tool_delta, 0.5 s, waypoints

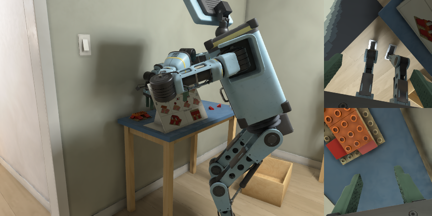R -85 429 1647, -1 100 0, -49 -1 87, 52. L 126 265 1223, 0 100 0, 17 0 98, 110. Base. Camera 492, 0 26 97, 100 -1 0

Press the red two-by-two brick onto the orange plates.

R355556502501500565496 L500500499500500500500 B500500500
